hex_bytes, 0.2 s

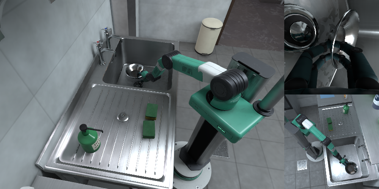R -4 1093 1141, -45 63 63, -36 -78 51, 0, tips 19 -5 146, 18 9 146, -18 9 146, -18 -6 146. Camera 1139, 1 76 65, 100 -1 0

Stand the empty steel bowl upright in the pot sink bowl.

8008077FF800800800F718027CC8038008498048008418058007B8807
